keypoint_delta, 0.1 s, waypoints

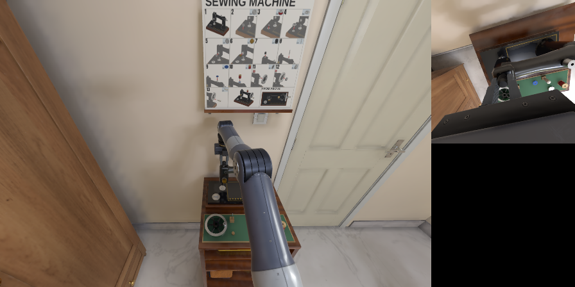R 49 538 652, 0 100 0, 100 0 5, 21. Base. Head 0 32. Camera 810, 0 53 85, 100 0 0

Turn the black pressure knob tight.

R501500500507501518490501481 B500501500
